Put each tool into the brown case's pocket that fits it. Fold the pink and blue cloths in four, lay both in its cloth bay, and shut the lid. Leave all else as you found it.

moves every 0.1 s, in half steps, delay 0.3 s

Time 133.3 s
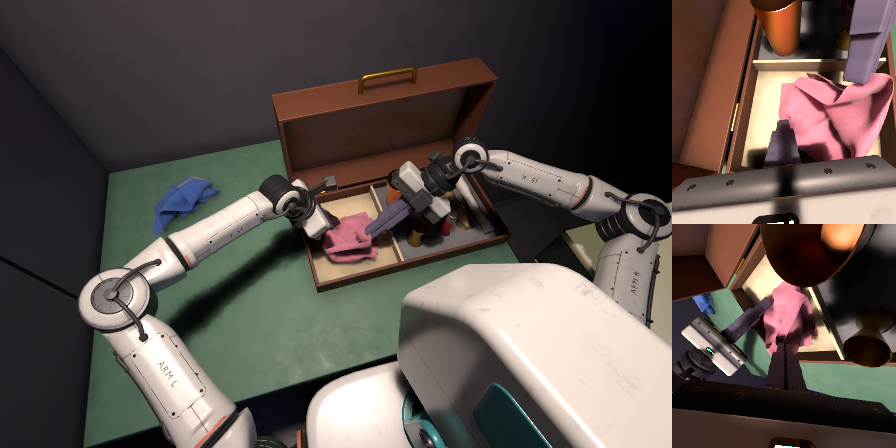C559 R511670344434572478572554457002e623629325 L492688363538587532548510413000e416620286

hold
hold
L497508501499500502500
L497506501
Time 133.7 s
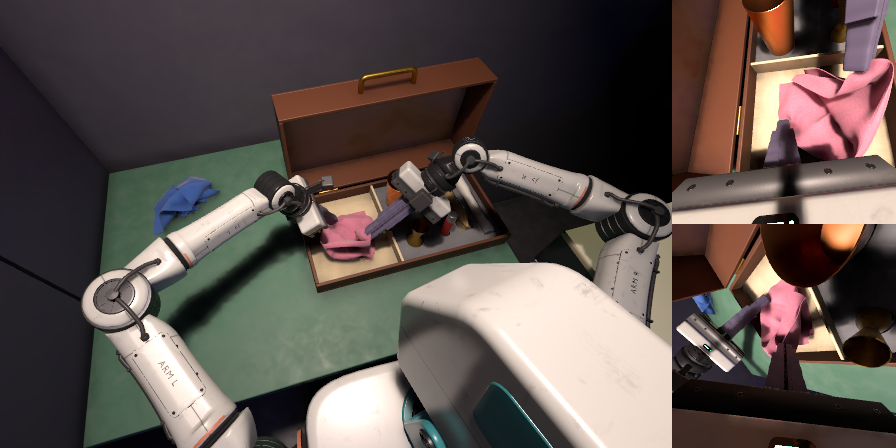C559 R511670344434572478572554457002e623629325 L491688364540586531540514409000e416622286

L497502501
L496494498
R500496500502500501500 L497476497499500502500
R500490500504500502500 L496458494499500502510
R500474500511496505500 L497446492500500500507
R501458503517490510500 L494440489502500496510
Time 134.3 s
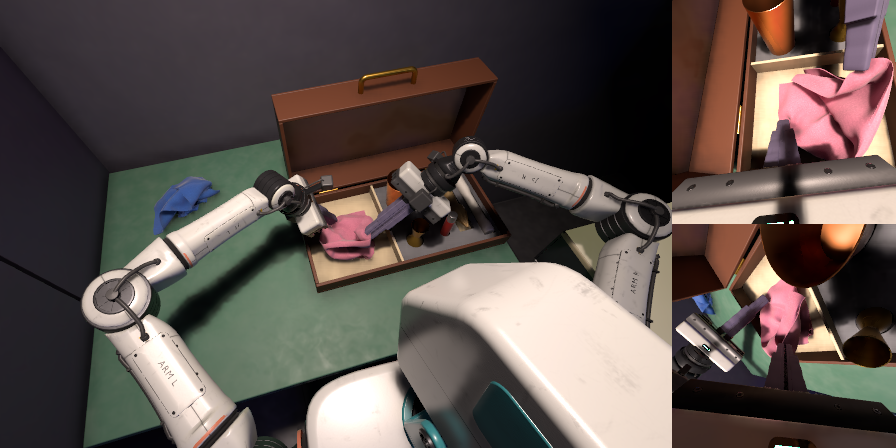C559 R511670344434572478572554457002e623629325 L491688364539587530540514409000e416622286

R501438503528484515500 L492432483503500493500
R501422503536480517500 L493430477503498488516
R500410504543478517500e513476486 L494428471505500485500e472486461
R500408504545478516500e513474486 L493426468504500482519
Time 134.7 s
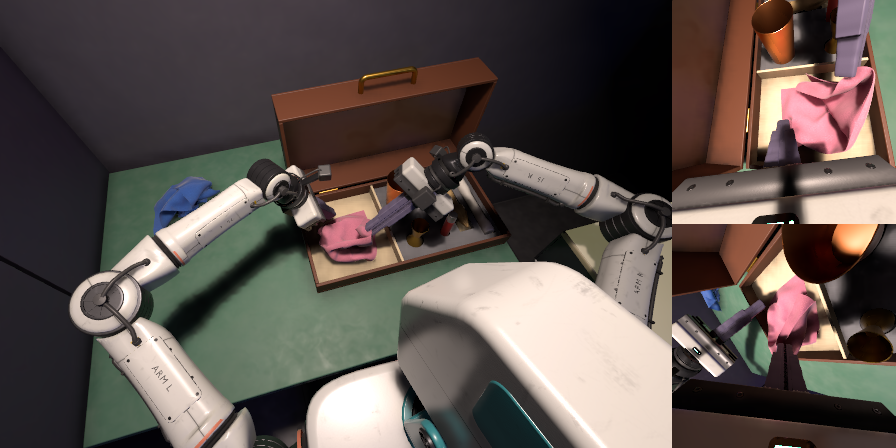C559 R511664344432571481572560464002e625628324 L490677362540586531540514409000e415618284

R500408504546478514500e509478489 L492422465505500478500
R501410507547480513500e507480490 L492424464504500477509
R502414510546482510500e504480491 L490432460503500475500
R503418512544484509500e501482494 L489440456503500473500
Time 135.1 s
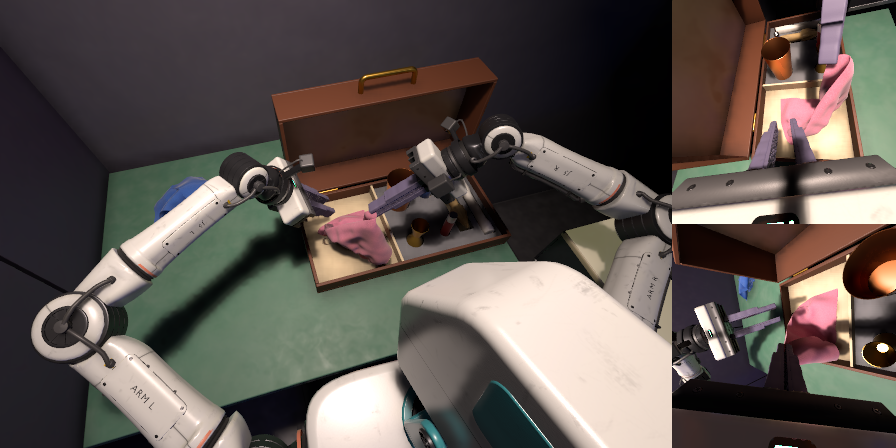C559 R512646345425566491566575496002e628623322 L488661356549581534542512410023e409615275

R502420514545484507500e498480495 L488452453504502471500
R504420515544486505500e496476494 L488464453502502470500
R505422518545488503500 L489476462500502476500
R505422518545488503500 L492484474499502482503
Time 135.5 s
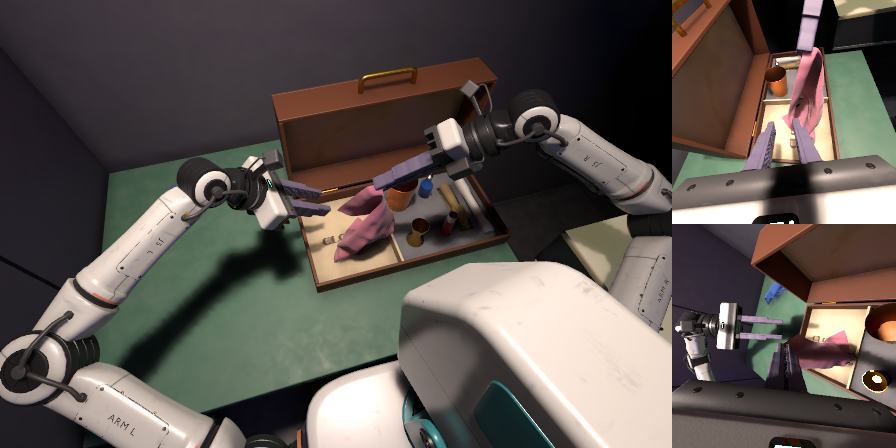C559 R512627347421561502558575531002e628619320 L486646348562569537544507411032e401618264

R507422519546488501500 L497492488
R505422518545488498500 L500498496499502497500
R504426515543490497500
R504436515539492496500
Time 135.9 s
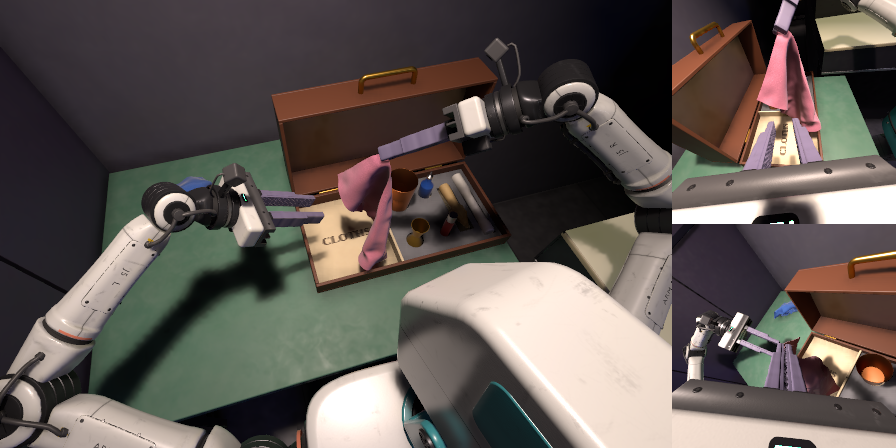C559 R513610350418556514552560561002e627614319 L484640339574556537544501410032e395624254

R506450511530494496500e493476492
R503466508521496498500
R500482504512498499500
R499492502504500500500 L500500500
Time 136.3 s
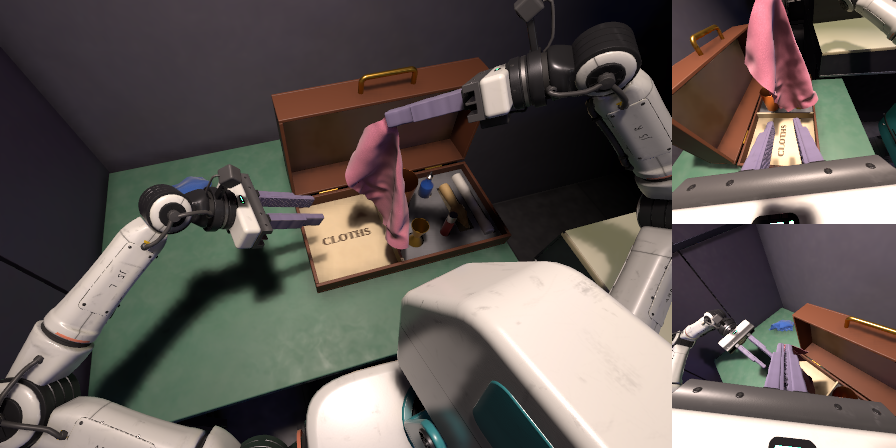C559 R515594354418552525547536580002e623609319 L483639339575555536544500410035e395624253

hold
hold
hold
hold
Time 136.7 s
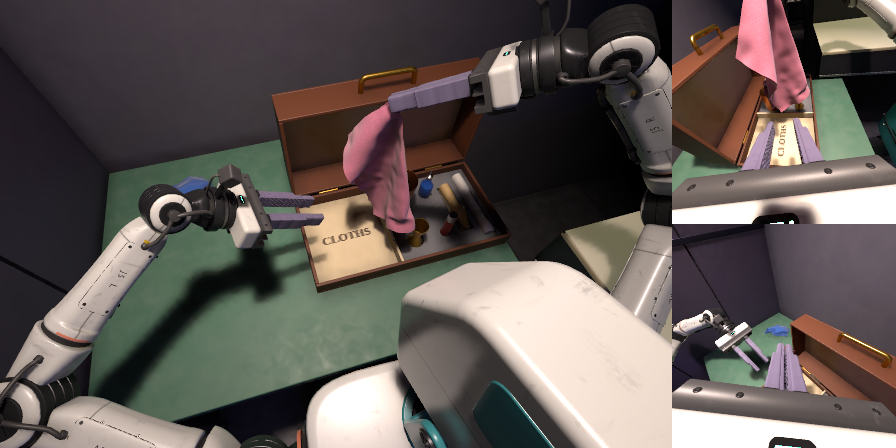C559 R515589355418550528546527585002e622606318 L483639339575555536543500410035e395624253

hold
hold
hold
hold
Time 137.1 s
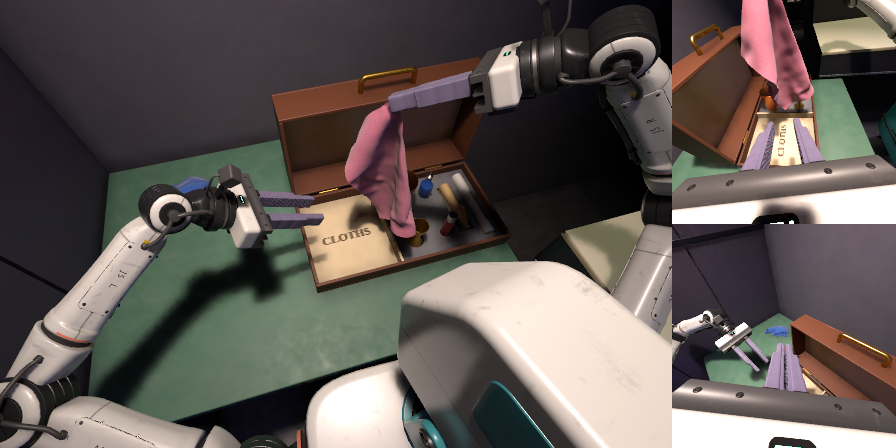C559 R515589355418550528546527585002e623606318 L484639339575555536543500410035e395624253

hold
hold
hold
hold
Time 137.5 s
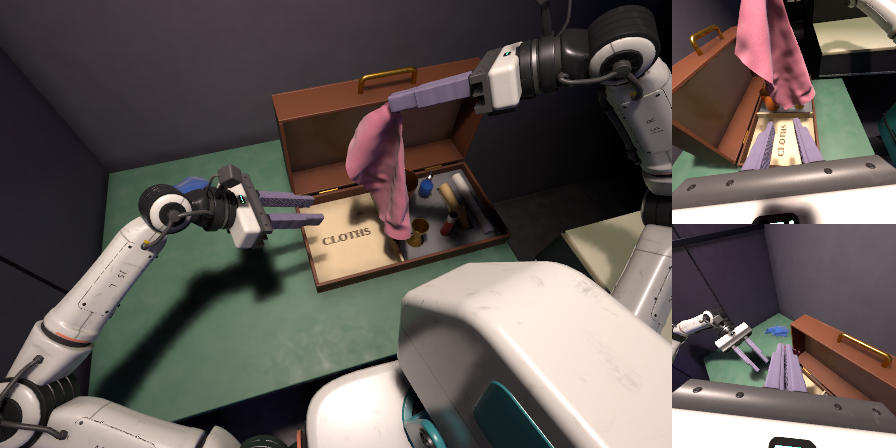C559 R515589355418550528546527585002e623606318 L484639339575555536543500410035e395624253

hold
hold
hold
hold
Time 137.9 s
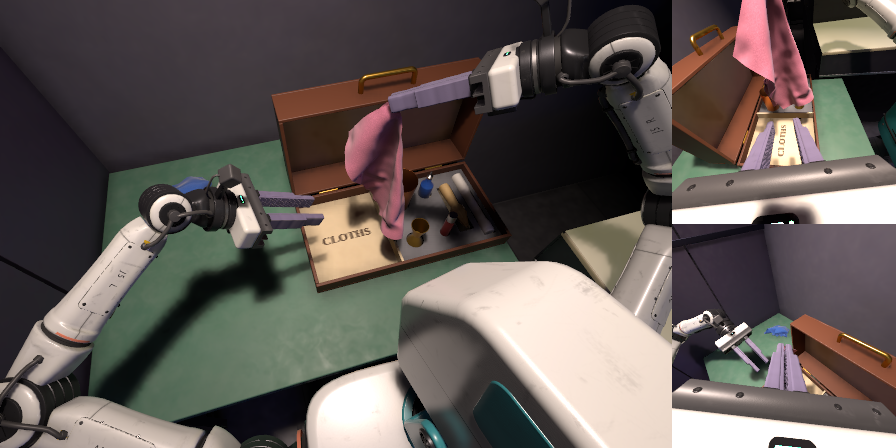C559 R515589355418550528546527585002e623606318 L484639339575555536543500410035e395624253

hold
hold
hold
hold
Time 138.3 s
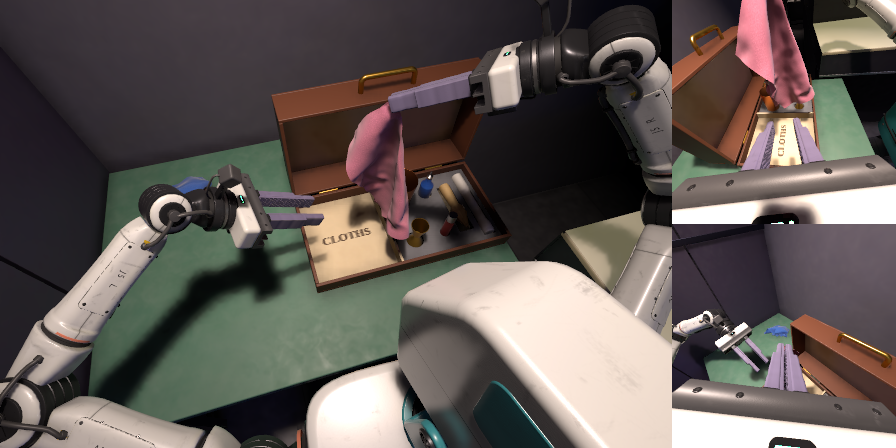C559 R515589355418550528546527585002e623606318 L483639339575555536543500410035e395624253

hold
hold
hold
hold
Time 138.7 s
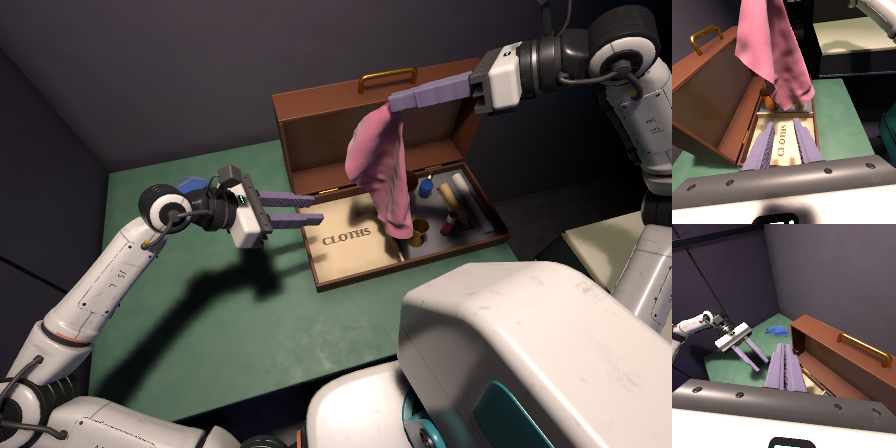C559 R515589355418550528546527585002e623606318 L484639339575555536543500410035e395624253

hold
hold
hold
hold
